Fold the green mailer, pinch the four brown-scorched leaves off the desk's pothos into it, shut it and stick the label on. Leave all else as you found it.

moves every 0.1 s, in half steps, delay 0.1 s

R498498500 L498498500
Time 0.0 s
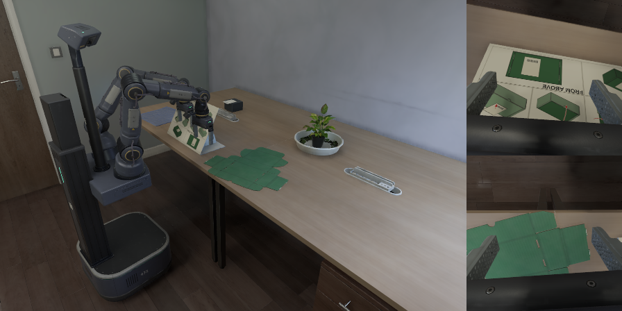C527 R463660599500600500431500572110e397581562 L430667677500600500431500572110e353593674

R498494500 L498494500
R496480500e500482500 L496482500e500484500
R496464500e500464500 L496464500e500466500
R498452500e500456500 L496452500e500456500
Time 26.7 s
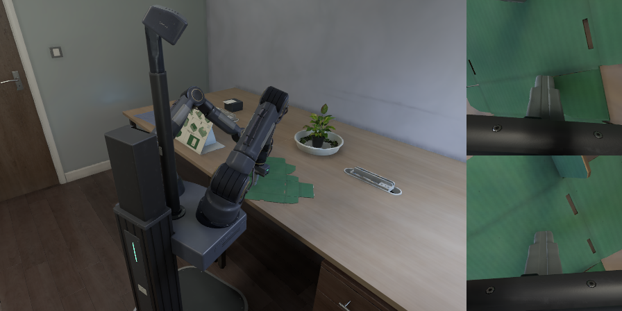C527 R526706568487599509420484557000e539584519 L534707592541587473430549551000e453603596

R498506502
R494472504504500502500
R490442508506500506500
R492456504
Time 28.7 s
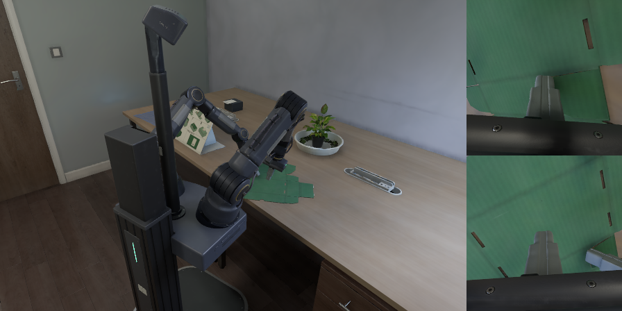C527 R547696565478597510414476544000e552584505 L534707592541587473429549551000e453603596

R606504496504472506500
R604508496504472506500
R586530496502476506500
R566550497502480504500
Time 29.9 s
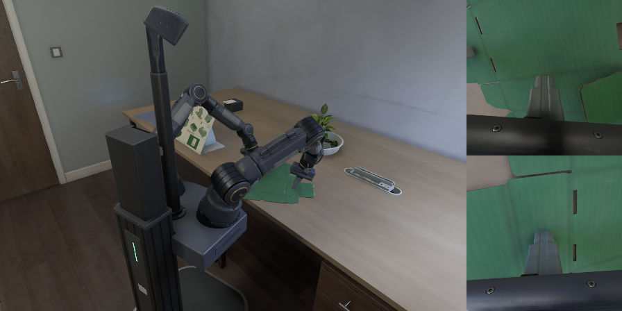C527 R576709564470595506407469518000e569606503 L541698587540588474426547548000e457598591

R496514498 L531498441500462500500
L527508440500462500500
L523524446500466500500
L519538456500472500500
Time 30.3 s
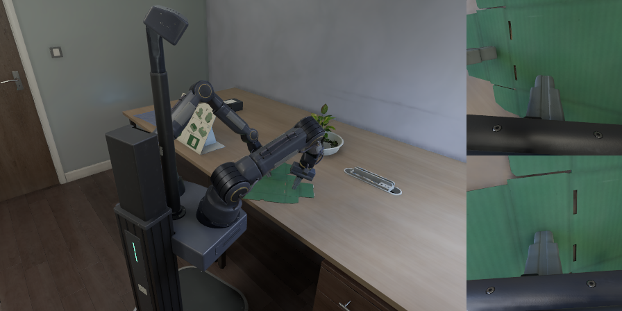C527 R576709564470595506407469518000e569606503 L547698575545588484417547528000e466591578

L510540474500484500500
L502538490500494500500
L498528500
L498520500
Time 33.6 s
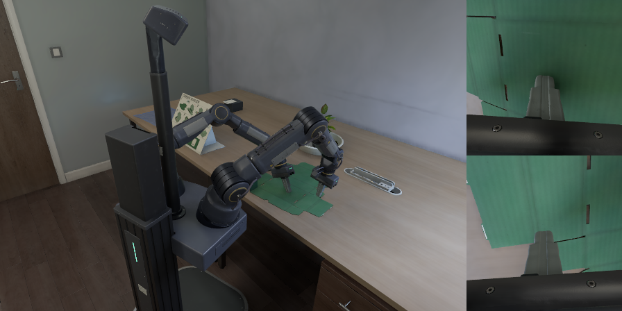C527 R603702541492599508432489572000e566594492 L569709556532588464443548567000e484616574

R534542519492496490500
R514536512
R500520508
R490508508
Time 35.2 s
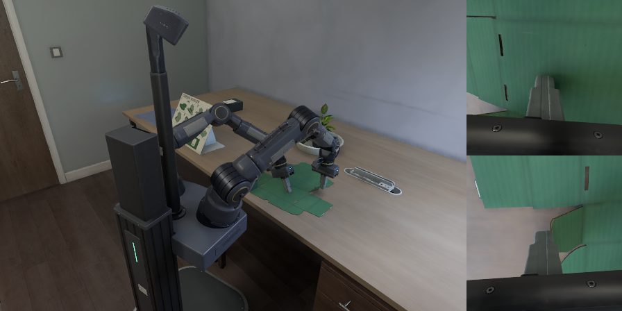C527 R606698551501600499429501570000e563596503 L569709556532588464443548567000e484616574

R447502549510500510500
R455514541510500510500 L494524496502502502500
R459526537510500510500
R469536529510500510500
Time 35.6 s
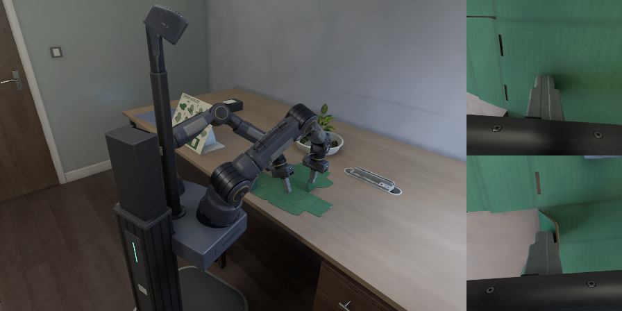C527 R595698562495600504429493570000e562596505 L569709556532588464443548567000e484616574

R476542524510500510500
R486534514508500506500
R492526506506500504500
R496518502
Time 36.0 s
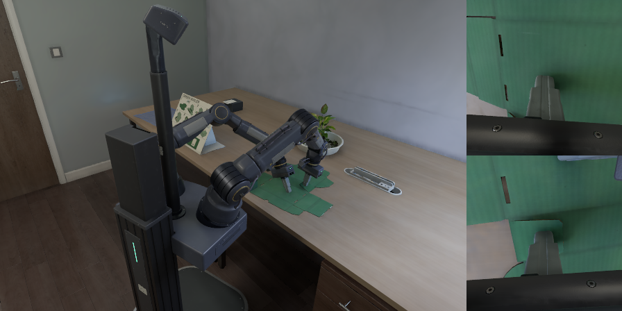C527 R590706567489599511430484569000e564601507 L569709556532588464443548567000e484616574

R496504502
R492476506502500502500
R484448504506500506500
R475446472504500502500
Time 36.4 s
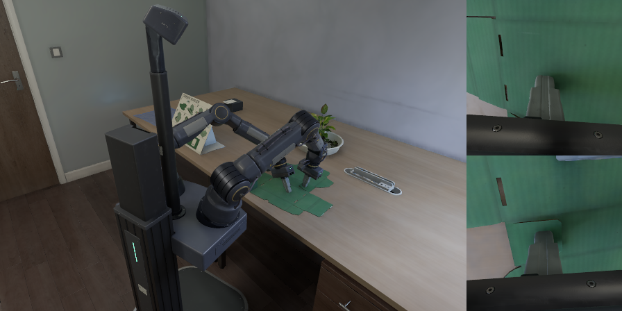C527 R590707567488599512430483569000e565601506 L569709556532588464443548567000e484616574

R469466431498500498500
R472484409494500496500
R478492404492500494500
R488502404492500492500
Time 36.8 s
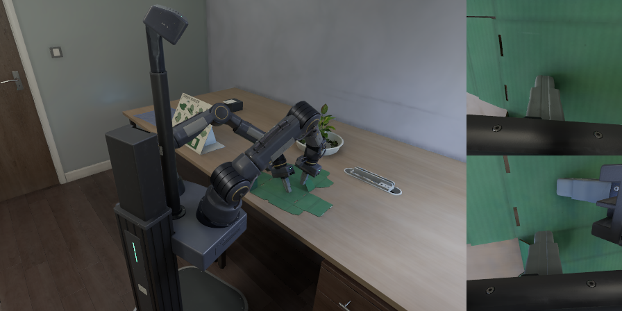C527 R584698556488598512430482569000e561589497 L569709556532588464443548567000e484616574

R496508404490500492500
R500512402490500492500
R500514402490500492500
R498520402490500492500
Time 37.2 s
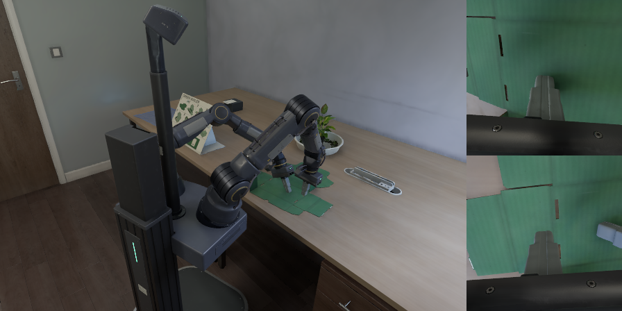C527 R582699535494600506429491570000e558582488 L569709556532588464443548567000e484616574

R496524410492500492500
R487534432494500494500
R481542458
R484536482
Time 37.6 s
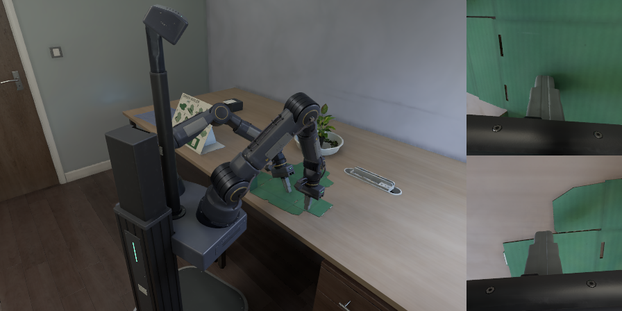C527 R582704517499600501429499570000e557579484 L569709556532588464443548567000e484616574

R490522496
R490508508
R484506514
R484502516
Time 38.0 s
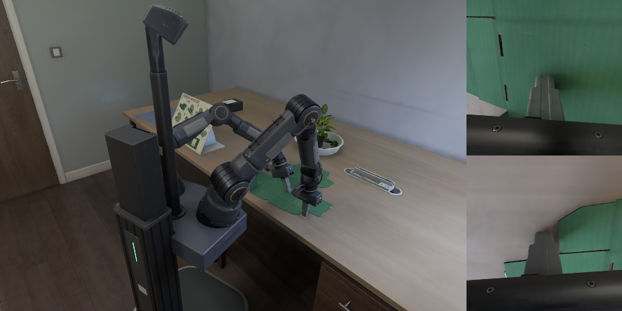C527 R579710513500600500429500570000e558581486 L569709556532588464443548567000e484616574

R488498512
R494490506
R496480504
R492472508
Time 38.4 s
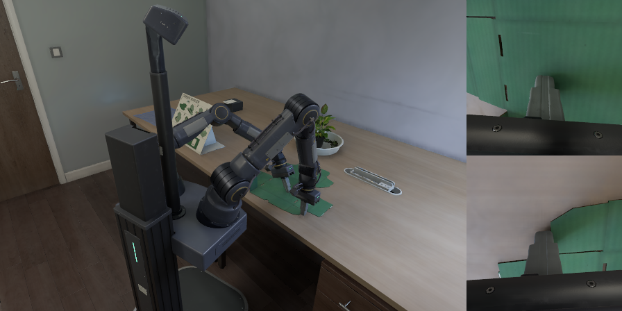C527 R578709515500600500429500570000e557581487 L569709556532588464443548567000e484616574

R490468510500500500500
R482462518e480480486
R474460526
R465464535
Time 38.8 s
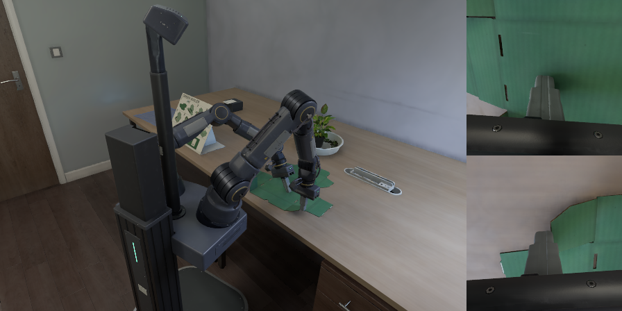C527 R576703516500600499429501570000e553577484 L569709556532588464443548567000e484616574

R457472543
R451488551508500506500
R449502551510500510500
R455514543510500510500
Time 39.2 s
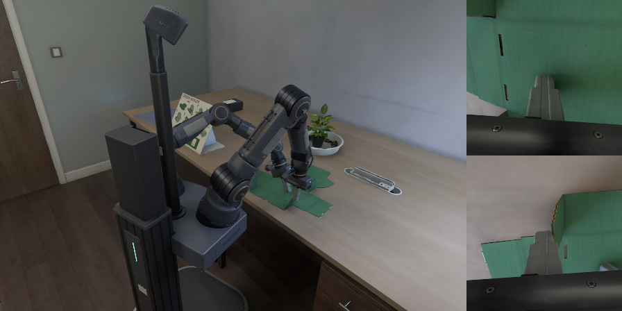C527 R570697523500600500429500570000e549573485 L569709556532588464443548567000e484616574

R459526539512500510500
R467536531512500510500
R476540522510500508500
R484536514508500506500
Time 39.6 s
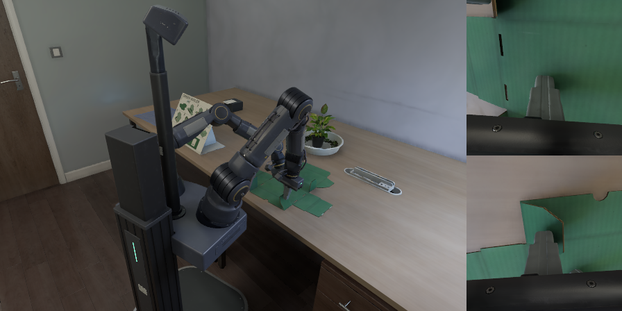C527 R560702533491599508429488570000e552577489 L569709556532588464443548567000e484616574

R492528506504500506500
R496518502
R498504502502500500500
R494476506504500502500
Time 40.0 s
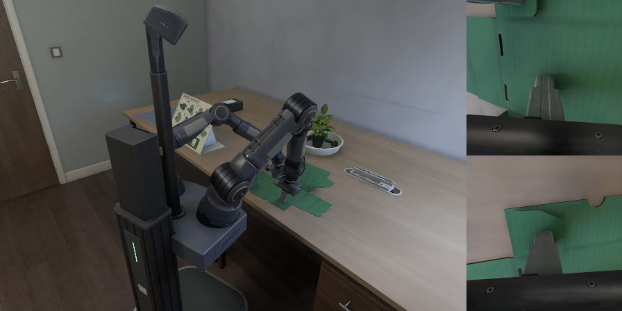C527 R558708534487599512430483569000e557581491 L569709556532588464443548567000e484616574

R488448510506500506500
R492456508
R496482502
hold
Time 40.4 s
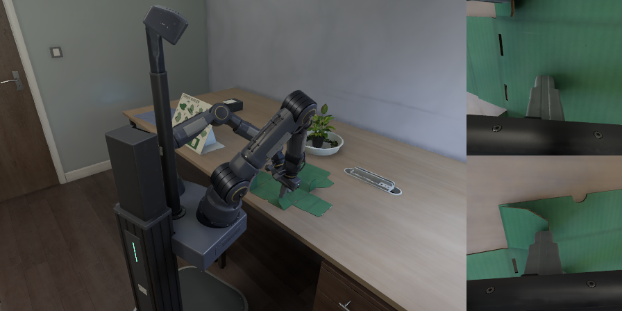C527 R556701536485598515431479569000e554578486 L569709556532588464443548567000e484616574

hold
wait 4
R498498498
hold
hold
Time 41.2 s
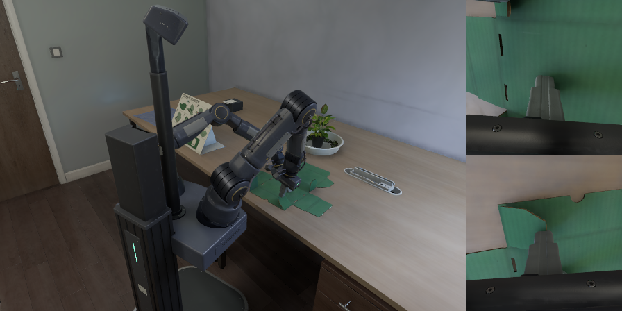C527 R556700536485598515431479569000e554578485 L569709556532588464443548567000e484616574

hold
R494462490500486498500
R490428478500472496540
R496436476502466494540
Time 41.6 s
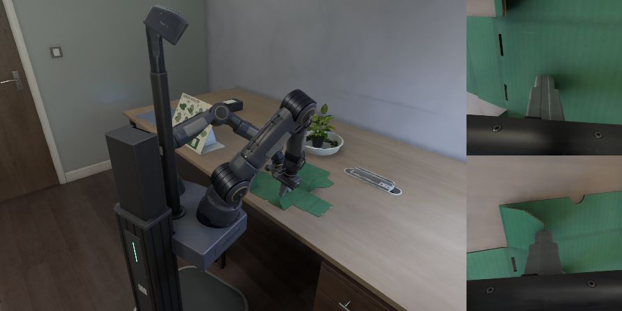C527 R556697535485598514428479566000e553576483 L569709556532588464443548567000e484616574

R506464480502464494540
R512482484502464496540
R514488486502464496540
R516494484502466494540
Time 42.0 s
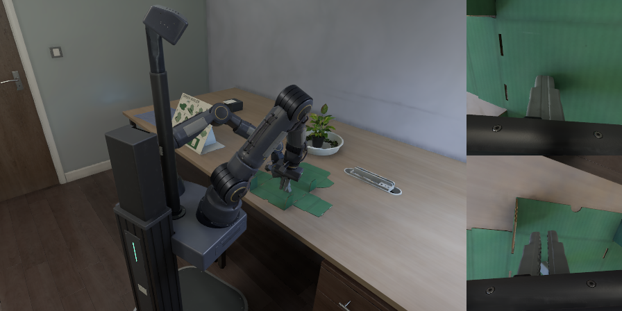C527 R557687531486598512412482544015e548571475 L569709556532588464443548567000e484616574

R516498484500466494540
R516500488500464494536
R514502490502464494500
R510502490502466494500
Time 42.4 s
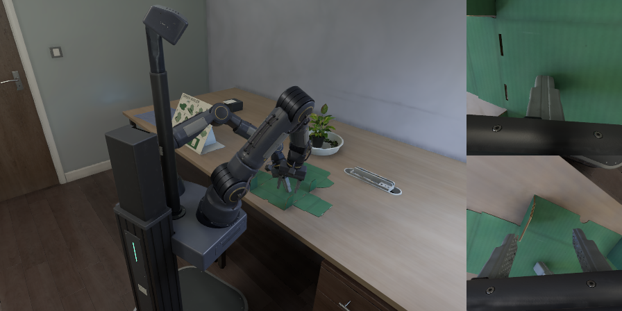C527 R560687528487599509403485519073e549572473 L569709556532588464443548567000e484616574

R510502492502466494500
R508502494502466494500
R506504496502464496500
R504504496500464496500
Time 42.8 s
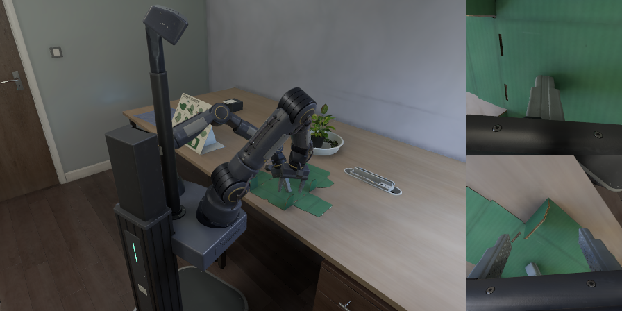C527 R563687526489599508401489493080e550572472 L569709556532588464443548567000e484616574

R504504498500466494500
R502504500502466494500
R500506500502464494500
R498508500502466494500
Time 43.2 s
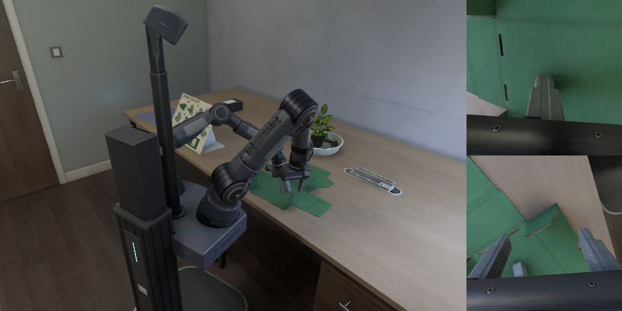C527 R564688526491599506406493467080e551573472 L569709556532588464443548567000e484616574

R500510500502466494500
R500512500502464494500
R500520502502466496500
R502540502502470496500
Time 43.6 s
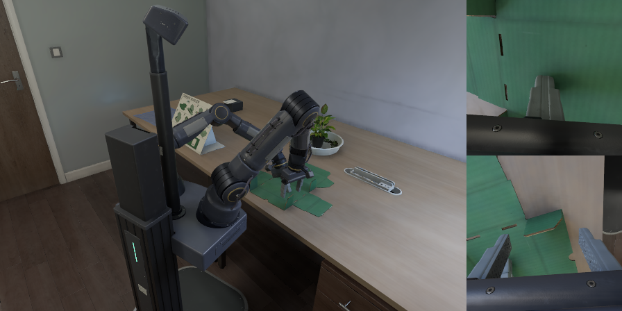C527 R564691526494600505418498443080e553575473 L569709556532588464443548567000e484616574

R504560504500478496500
R502566504500488498500
R502556502
R500532500
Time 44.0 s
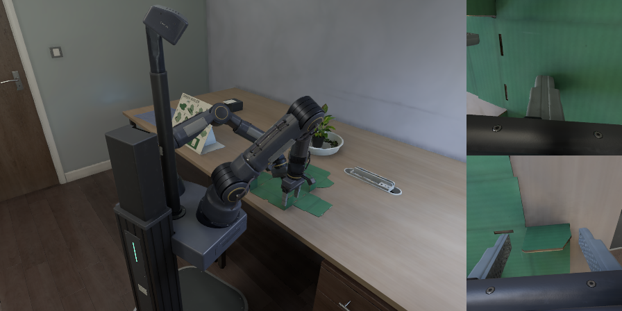C527 R565702527495600505429499429080e559581478 L569709556532588464443548567000e484616574

hold
hold
hold
R504482504
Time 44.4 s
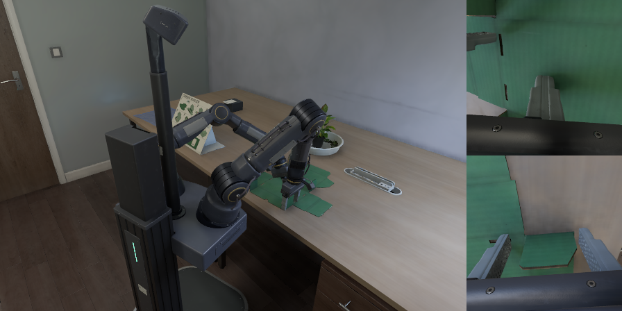C527 R565707527495600505429500430080e561584480 L569709556532588464443548567000e484616574

R510464510
R514458514
R516460516
R522464522
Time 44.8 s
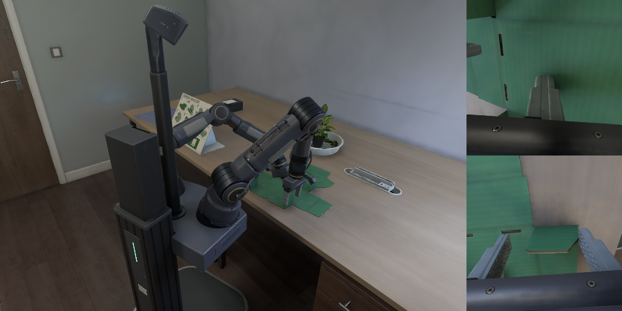C527 R567700529495600505429499430080e559581478 L569709556532588464443548567000e484616574

R528466527e502502494
R533474533
R535486535
R535492537
